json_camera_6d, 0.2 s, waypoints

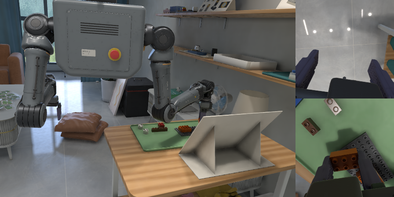R 326 128 1358, -7 95 31, -13 30 -94, 47. L -544 104 1240, -8 95 31, 99 4 12, 94. Base. Camera 591, 8 -95 -31
{"right": {"position": [0.326, 0.128, 1.358], "rotation": [0.990, 0.103, -0.098, -0.125, 0.304, -0.945], "gripper": 0.047}, "left": {"position": [-0.544, 0.104, 1.240], "rotation": [-0.102, -0.317, 0.943, 0.992, 0.040, 0.121], "gripper": 0.094}, "base": [0.000, 0.000, 0.000]}

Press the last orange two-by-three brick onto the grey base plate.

{"right": {"position": [0.288, 0.133, 1.343], "rotation": [0.987, 0.024, 0.156, 0.140, 0.320, -0.937], "gripper": 0.037}, "left": {"position": [-0.544, 0.104, 1.240], "rotation": [-0.102, -0.317, 0.943, 0.992, 0.039, 0.121], "gripper": 0.094}, "base": [0.000, 0.000, 0.000]}
